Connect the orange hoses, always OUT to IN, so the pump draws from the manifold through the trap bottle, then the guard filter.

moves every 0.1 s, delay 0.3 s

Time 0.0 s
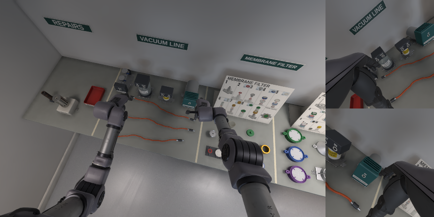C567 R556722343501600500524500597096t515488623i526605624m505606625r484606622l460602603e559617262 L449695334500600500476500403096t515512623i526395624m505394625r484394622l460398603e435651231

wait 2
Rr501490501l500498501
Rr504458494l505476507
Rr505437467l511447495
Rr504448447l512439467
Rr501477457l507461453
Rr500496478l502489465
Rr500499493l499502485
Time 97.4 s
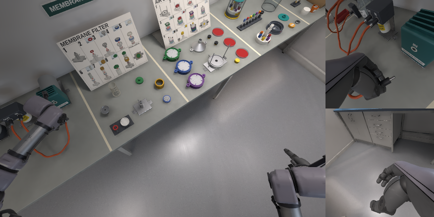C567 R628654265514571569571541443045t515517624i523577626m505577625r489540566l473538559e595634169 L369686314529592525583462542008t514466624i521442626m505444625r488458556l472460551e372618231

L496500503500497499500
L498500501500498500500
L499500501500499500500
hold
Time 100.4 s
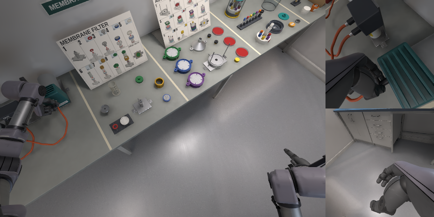C567 R628654264514571569571541443045t515517624i523577626m505577625r489540566l473538559e595633169 L355685334543581540565441549008t512465624i521441627m505443626r488458556l472460551e377618249

L498490516493500517500
L499490517493500517500
L502491516494500514500
L500492514501501503500
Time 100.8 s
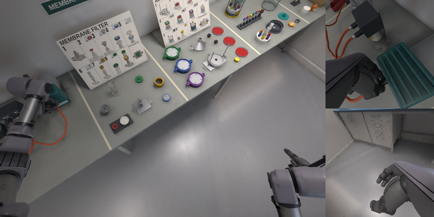C567 R629654264514571569571541443045t515517624i523577626m505577625r489540566l473538559e595634169 L354685334528591531573459555008t513464624i522440627m505442626r488458556l472460551e385623256

L496494510508501493500
L494497505508500492500
L495500501504500495500
L497501499501500497500
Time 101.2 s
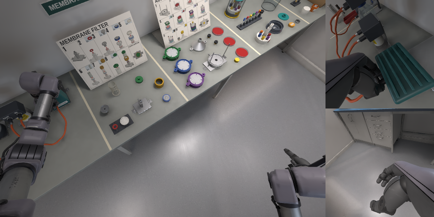C567 R628654264514571569571541443045t515517624i523577626m505577625r489540566l473538559e595634169 L355685335523593528575465556008t513462623i522438627m505440627r488458556l472460551e388625258

L499501498
L500501498
hold
hold
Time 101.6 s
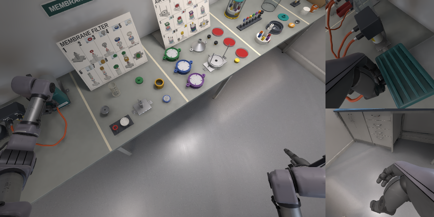C567 R628654265514571569571541443045t515517624i523577626m505577625r489540566l473538559e595634169 L354685333528591530573459556008t513464624i522440627m505442626r488458556l472460551e385623254

L500501499t505471488r500499500
L500500500t504483493i499510496m500506495r500500502l500500502
Lt502507500i501490499m500487499r500501505l500501504
Lt502524500i502480499m500476499r500500507l500501504
L499498499t502528501i502476499m500473500r500501506l501502506
L498495499t501522500i502482499m500483500r500501505l500501505
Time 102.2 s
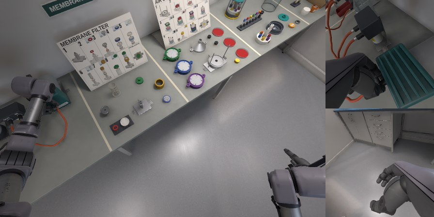C567 R628654265514571569571541443045t515517624i523577626m505577625r489540566l473538559e595634169 L354685333528591530573459555009t513465624i522440627m505442626r488458557l472460552e385623254

L497490497t500508500m500494500r500502504l500501504
L496484496i500498500r500501502
L498475495
L501467495
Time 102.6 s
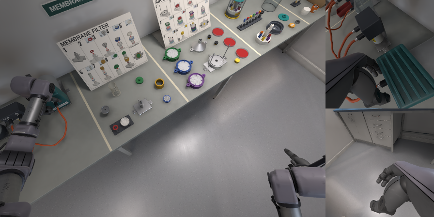C567 R628654265514571569571541443045t515517624i523577626m505577625r489540566l473538559e595634169 L354684333528591530573459556060t515491624i524416625m505415625r489459565l473462559e383622253

L503460494
L504458493
L505463493
L504474495
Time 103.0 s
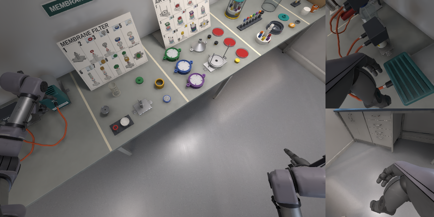C567 R628654265514571569571541443045t515517624i523577626m505577625r489540566l473538559e595634169 L354672331528591530573460556061t515491625i524415625m505415625r489460566l473463560e374614248

L503483497
L502489498
L500495499
L500497500
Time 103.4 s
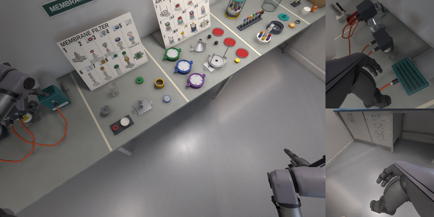C567 R628654265514571569571541443045t515517624i523577626m505577625r489540566l473538559e595634169 L356658328527591530573460556061t515491625i524415625m505415625r489460566l473463560e365601245

hold
hold
hold
hold
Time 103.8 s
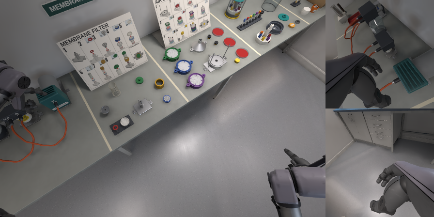C567 R628654265514571569571541443045t515517624i523577626m505577625r489540566l473538559e595634169 L356655328528591530573459555061t515491625i524415625m505415625r489460566l473463560e363598244

hold
hold
hold
hold
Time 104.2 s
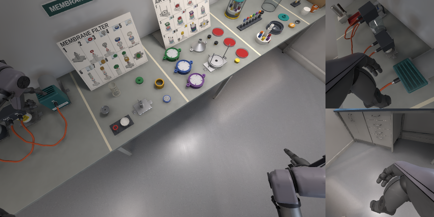C567 R628654265514571569571541443045t515517624i523577626m505577625r489540566l473538559e595634169 L356655328528591530573459555061t515491625i524415625m505415625r489460566l473463560e363598244

hold
hold
hold
hold
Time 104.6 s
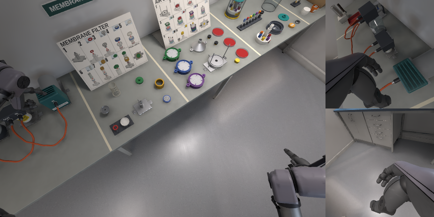C567 R628654265514571569571541443045t515517624i523577626m505577625r489540566l473538559e595634169 L356655328528591530573459555061t515491625i524415625m505415625r489460566l473463560e363598244

done
